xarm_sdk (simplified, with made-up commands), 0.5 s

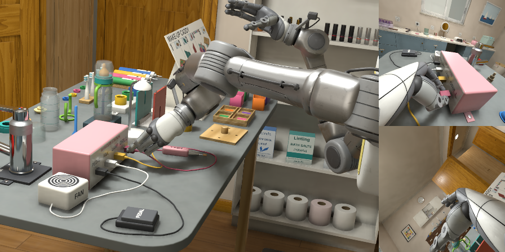R 574 -365 384, 65 76 8, 70 -63 34, 104, tips 9 -10 133, 25 112 135, 7 113 135, -11 113 131. L 723 -41 47, 72 15 -68, 20 -98 0, 5, tips 16 -35 134, 17 -62 135, 7 -49 68, -11 -47 60. Camera -20 1338 652, 37 -87 -32, -91 -41 7
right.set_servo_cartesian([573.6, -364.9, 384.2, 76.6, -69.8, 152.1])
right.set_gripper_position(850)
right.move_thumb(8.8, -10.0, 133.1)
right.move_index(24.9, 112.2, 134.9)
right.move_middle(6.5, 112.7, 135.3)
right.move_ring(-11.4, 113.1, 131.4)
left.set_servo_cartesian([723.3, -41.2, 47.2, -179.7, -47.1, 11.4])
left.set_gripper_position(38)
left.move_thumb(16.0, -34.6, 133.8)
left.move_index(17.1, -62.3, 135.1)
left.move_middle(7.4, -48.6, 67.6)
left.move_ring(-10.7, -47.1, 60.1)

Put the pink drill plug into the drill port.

right.set_servo_cartesian([574.7, -365.0, 383.8, 76.7, -69.8, 152.0])
left.set_servo_cartesian([735.3, -39.0, 46.0, -179.8, -47.4, 11.4])
left.set_gripper_position(0)
left.move_thumb(21.0, -69.6, 117.8)
left.move_index(24.0, -29.3, 117.1)
left.move_middle(7.3, -48.7, 67.4)
left.move_ring(-10.7, -47.0, 60.2)
